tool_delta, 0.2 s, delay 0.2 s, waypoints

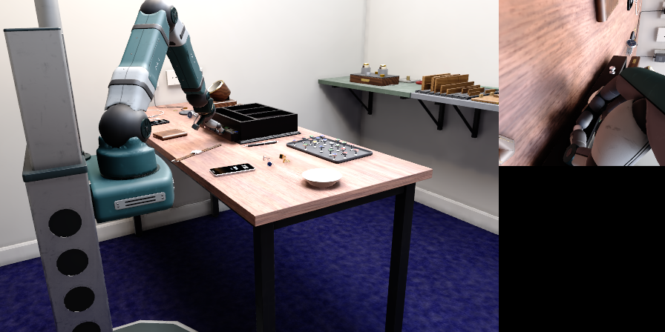R -120 392 1597, 62 72 30, -51 8 86, 0, tips 18 35 107, 19 55 109, 7 44 65. Base. Camera 419, -1 31 95, 100 3 0

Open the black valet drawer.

R536503467496500494501t503520487i504481485m500501498 B500500500
